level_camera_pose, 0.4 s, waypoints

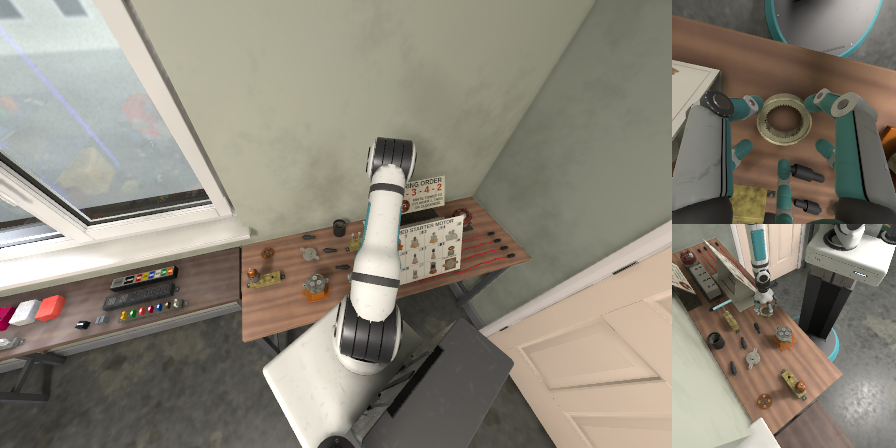R 130 955 471, 0 100 0, -90 0 44, 86, tips 0 -51 147, 48 -16 147, 30 41 147, -30 41 147, -48 -16 147. Base. Camera 1008, 0 77 64, 100 0 0
R533739368500600500410500544086t500500500i500500500m500500500r500500500l500500500 B500500500

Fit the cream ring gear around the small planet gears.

R533747368500600500410500544087i501500500
